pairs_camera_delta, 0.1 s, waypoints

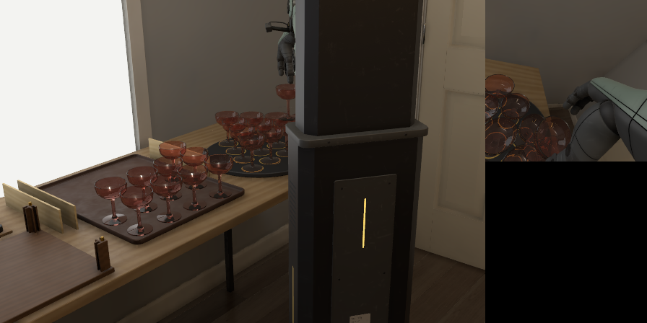R 147 -285 2036, 3 93 36, -11 -35 93, 90, tips 20 1 149, 31 111 150, 9 111 150, -13 48 79. Camera 1509, -3 -94 -35

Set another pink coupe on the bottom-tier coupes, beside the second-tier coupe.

position x=-12 y=-12 z=-12 grip=+4 thumb thumb_x=+0 thumb_y=-3 thumb_z=+0 index index_x=+0 index_y=+3 index_z=+0 middle middle_x=+0 middle_y=+3 middle_z=+0 ring ring_x=+0 ring_y=+0 ring_z=+0
